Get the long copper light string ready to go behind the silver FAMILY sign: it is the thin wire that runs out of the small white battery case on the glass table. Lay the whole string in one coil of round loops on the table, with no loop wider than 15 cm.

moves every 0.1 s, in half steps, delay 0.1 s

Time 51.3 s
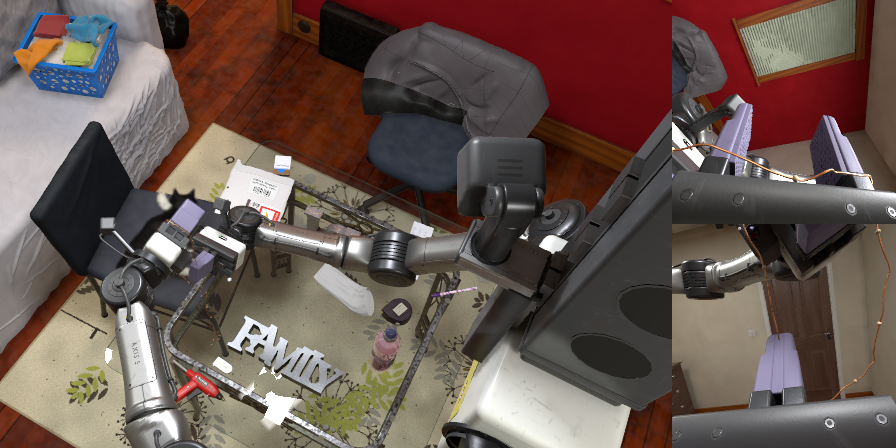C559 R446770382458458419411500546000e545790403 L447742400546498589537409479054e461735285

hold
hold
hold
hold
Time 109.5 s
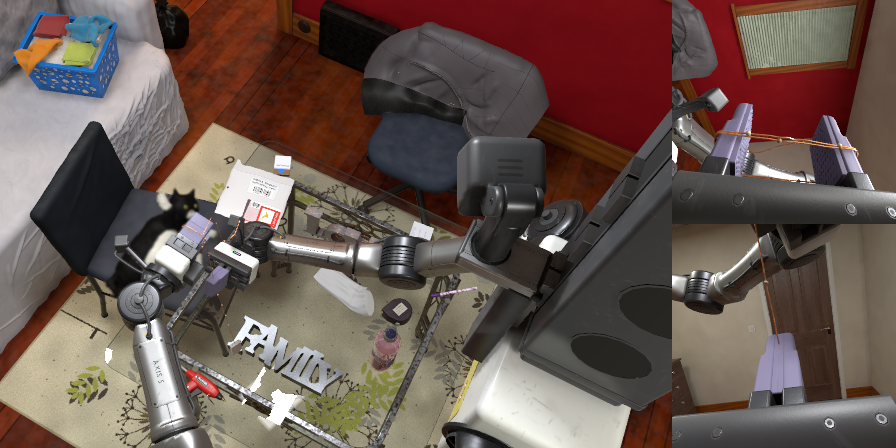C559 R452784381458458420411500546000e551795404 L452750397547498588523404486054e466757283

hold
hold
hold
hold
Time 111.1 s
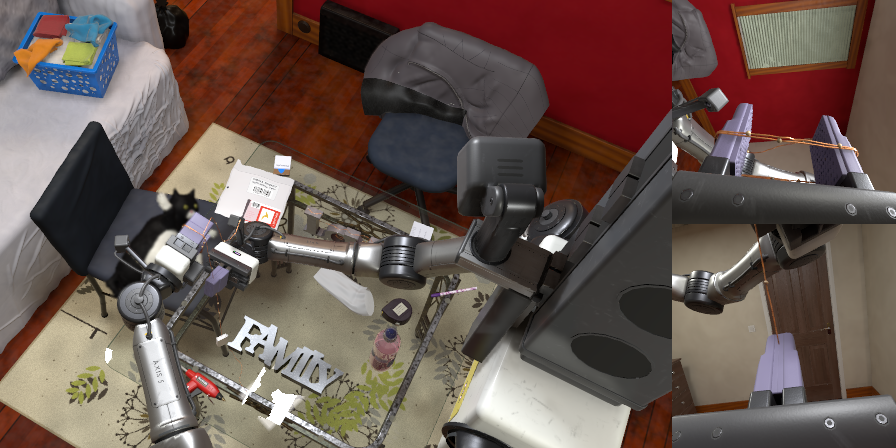C559 R452784381458458420411500546000e551795404 L452750397547498588523404486054e466757283

hold
hold
hold
hold
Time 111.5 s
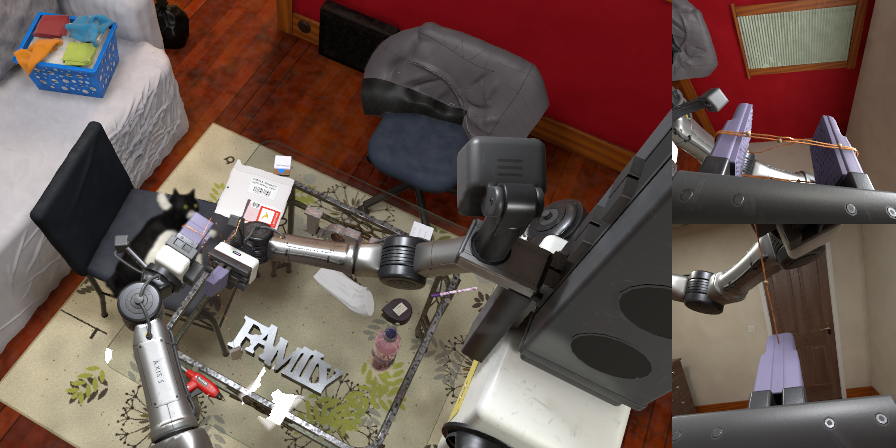C559 R452784381458458420411500546000e551795404 L452750397547498588523404486054e466757283

hold
hold
hold
hold
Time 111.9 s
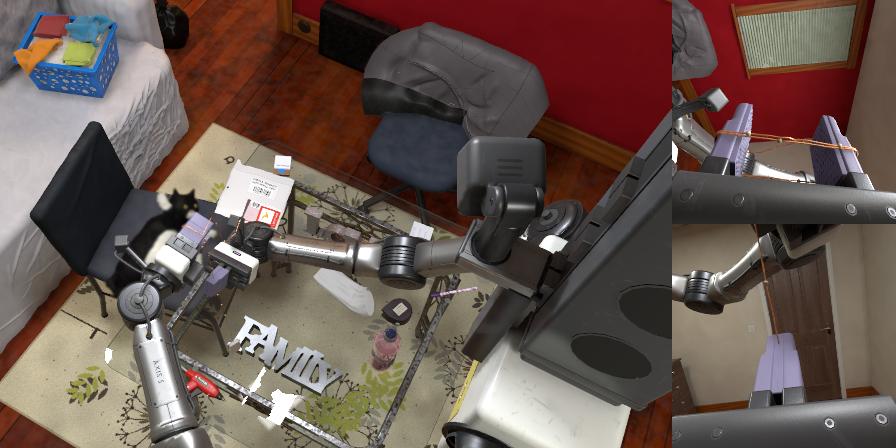C559 R452784381458458420411500546000e551795404 L452750397547498588523404486054e466757283

hold
hold
hold
hold
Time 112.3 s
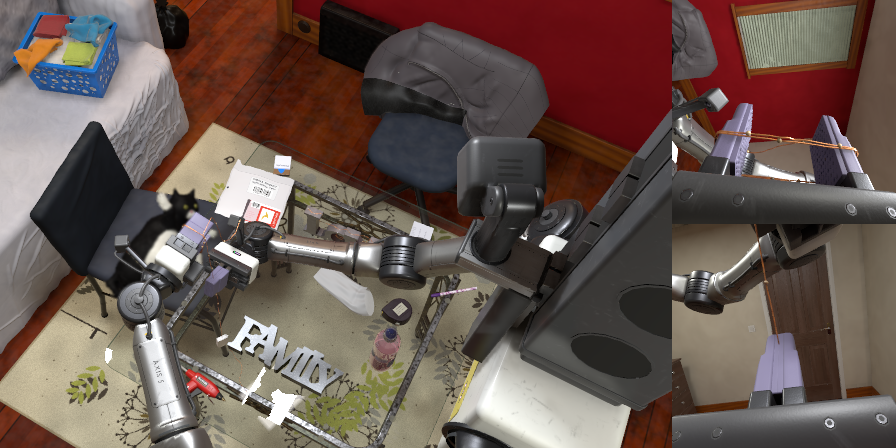C559 R452784381458458420411500546000e551795404 L452750397547498588523404486054e466757283

hold
hold
hold
hold
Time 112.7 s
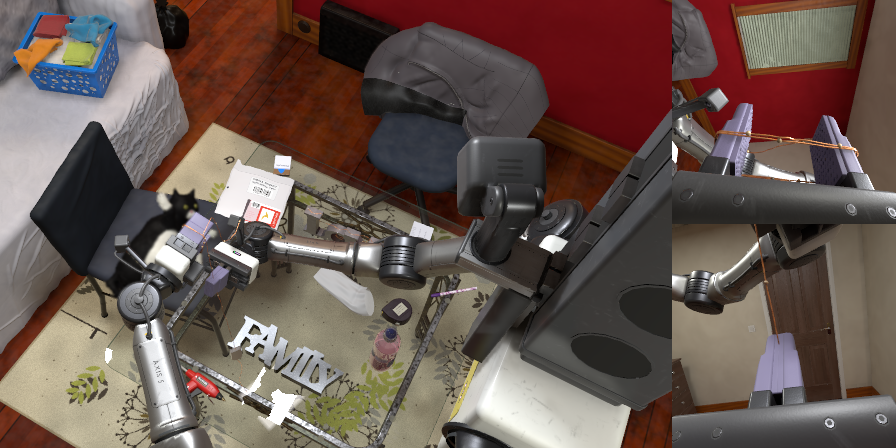C559 R452784381458458420411500546000e551795404 L452750397547498588523404486054e466757283

hold
hold
hold
hold
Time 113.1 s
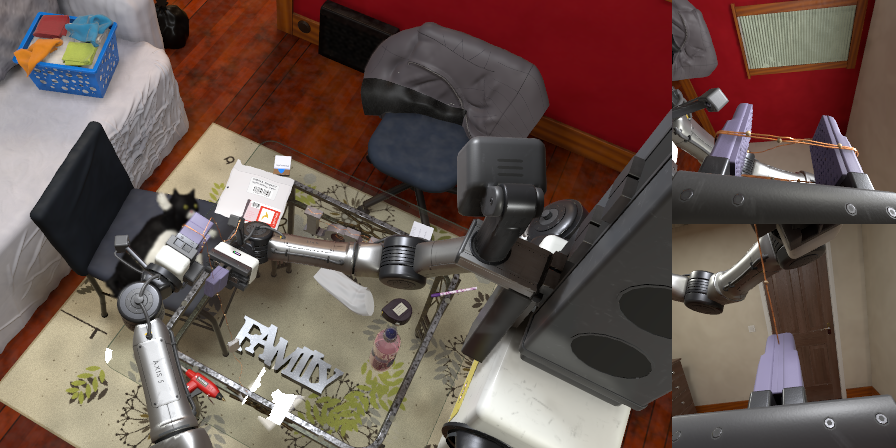C559 R452784381458458420411500546000e551795404 L452750397547498588523404486054e466757283

hold
hold
hold
hold
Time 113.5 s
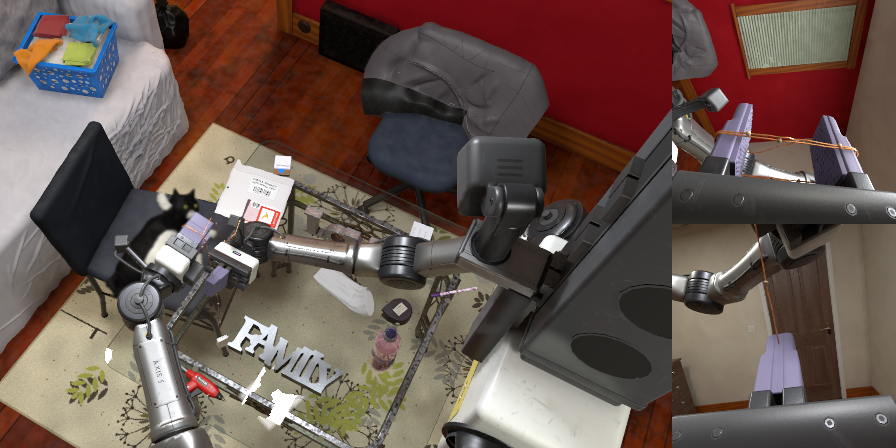C559 R452784381458458420411500546000e551795404 L452750397547498588523404486054e466757283

hold
hold
hold
hold
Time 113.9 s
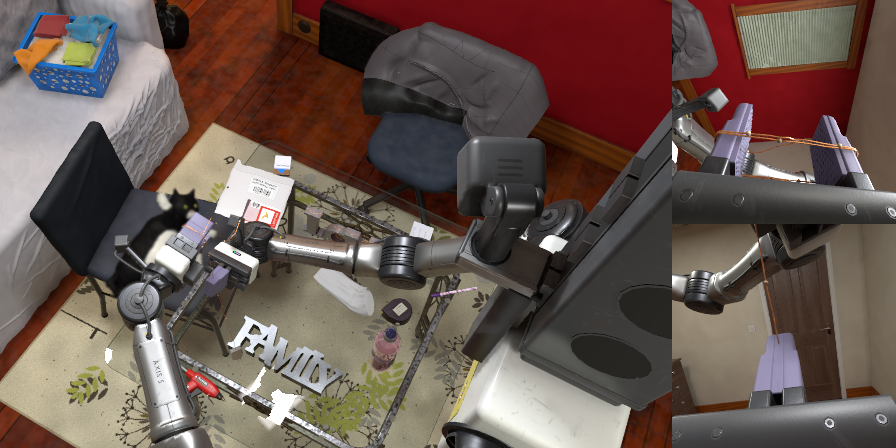C559 R452784381458458420411500546000e551795404 L452750397547498588523404486054e466757283

hold
hold
hold
hold
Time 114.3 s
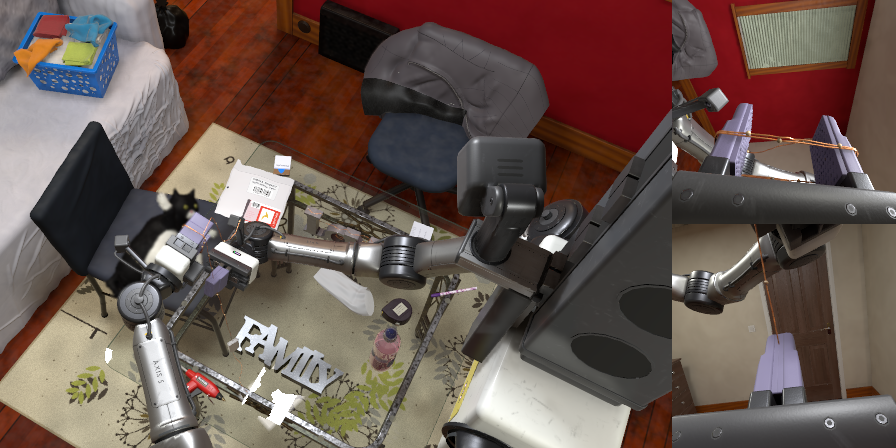C559 R452784381458458420411500546000e551795404 L452750397547498588523404486054e466757283

hold
hold
hold
hold
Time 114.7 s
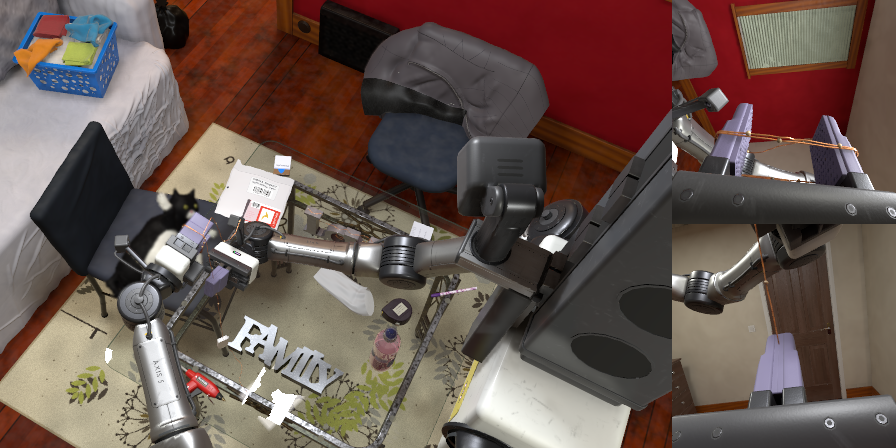C559 R452784381458458420411500546000e551795404 L452750397547498588523404486054e466757283

hold
hold
R500500500499496502500 L508496495503500506500e494486487
R501500498501490503500 L519494488510500515500e492484474
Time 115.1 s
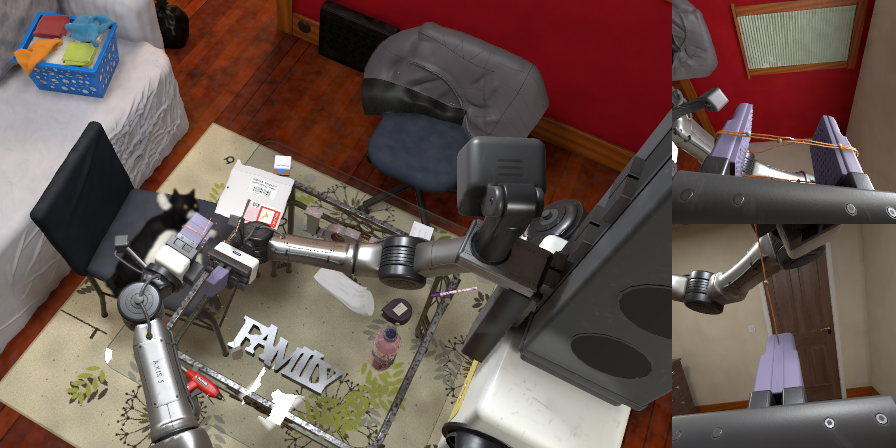C559 R452784381458458420411500546000e551794404 L452750397547498588523404486054e466756283

R501500498503484502500 L533492471522500529500e496496456
R503502499508476502500 L550496455536502542500e508526447
R504504500513470501500 L564508431556508559500
R504502500521464501500 L572524413572518568500
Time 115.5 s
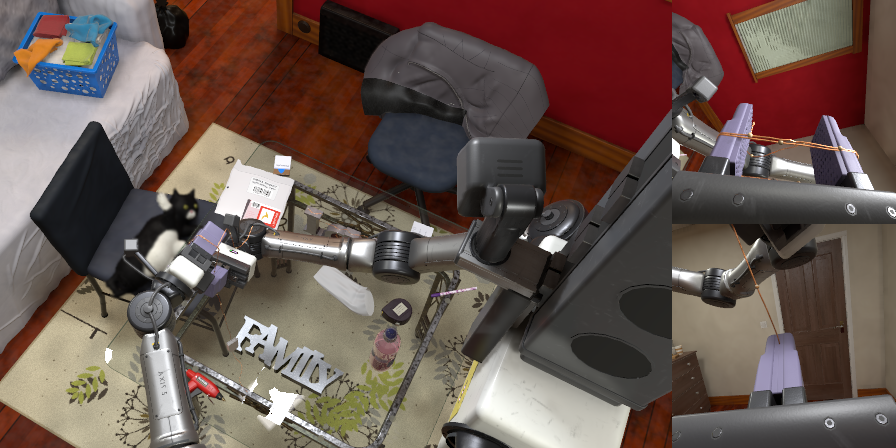C559 R452784380470460413406497534000e544787406 L460749390548493587545417468054e468761272

R508506502527466497500 L570548404577526573500
R505506503532470493500 L561568408574530579500
R506510506537476489500 L553588427567528584500
R503510506541482489500 L543602447558522587500
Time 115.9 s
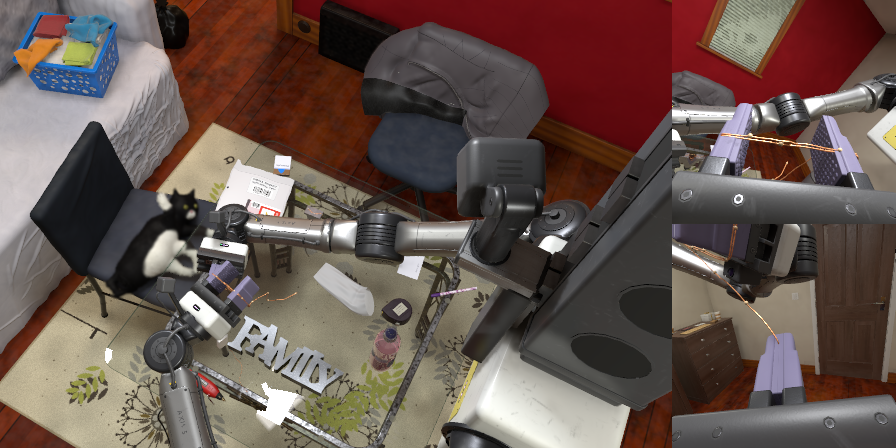C559 R453786381491479403401496510000e535775410 L474760371570484569566478428054e477777265

R503510506544488489500 L533612468551514591500
R503508506544494489500 L520618486548506591500
R502508508547502488500 L502620501548502591500
R501508510549508487500 L485618510548500591500
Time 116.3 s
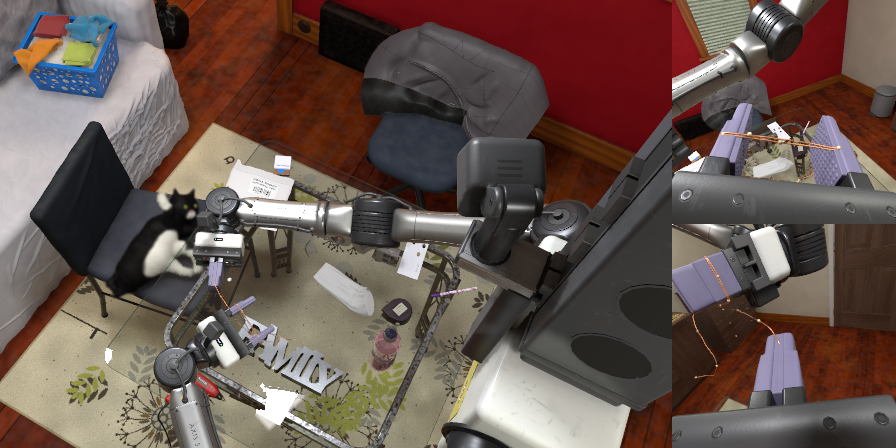C559 R454788382498511401400503503000e536772417 L480783366578510562551547428054e481782264

R501506510551516488500 L464610518547500593500
R501504510550524490500e534508545 L449600528547500593500
R501504510546536492500 L434586538547500593500
R499504509539546497500 L422570542548500591500
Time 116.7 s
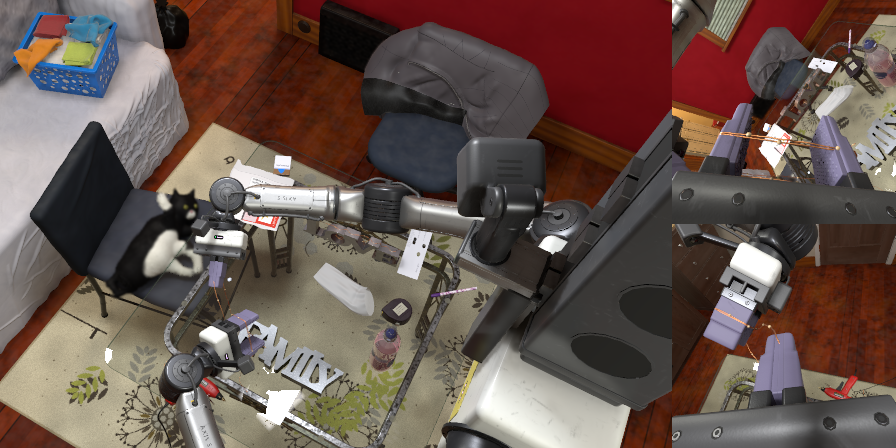C559 R454789384487547413402507518000e543773427 L472806370562535570504588453054e484786268

R499504506526554506500 L409548548550500592500
R496500502512558514500 L404532553550498592500
R497498498496558523500 L399508554549498594500
R496496495481552528500 L399488554549498594500
